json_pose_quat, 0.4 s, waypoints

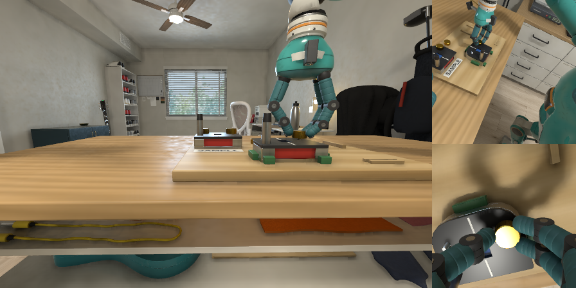R 516 -70 64, 0 0 -100, -2 -100 0, 16, tips 0 -16 145, 12 16 147, -12 18 146. L 299 268 322, 29 -84 -46, -86 -44 27, 126, tips 0 75 145, 12 -74 147, -12 -74 147. Base. Camera 180 18 87, 97 19 -17, 19 -98 0
{"right": {"position": [0.516, -0.070, 0.064], "rotation": [0.001, -1.000, 0.008, -0.001], "gripper": 0.016, "thumb": [0.000, -0.016, 0.145], "index": [0.012, 0.016, 0.147], "middle": [-0.012, 0.018, 0.146]}, "left": {"position": [0.299, 0.268, 0.322], "rotation": [0.361, 0.765, -0.384, 0.370], "gripper": 0.126, "thumb": [0.000, 0.075, 0.145], "index": [0.012, -0.074, 0.147], "middle": [-0.012, -0.074, 0.147]}, "base": [0.000, 0.000, 0.000]}

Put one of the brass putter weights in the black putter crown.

{"right": {"position": [0.517, -0.071, 0.064], "rotation": [0.005, -0.896, 0.445, -0.002], "gripper": 0.001, "thumb": [0.000, -0.011, 0.143], "index": [0.012, 0.012, 0.145], "middle": [-0.012, 0.013, 0.145]}, "left": {"position": [0.299, 0.268, 0.323]}}
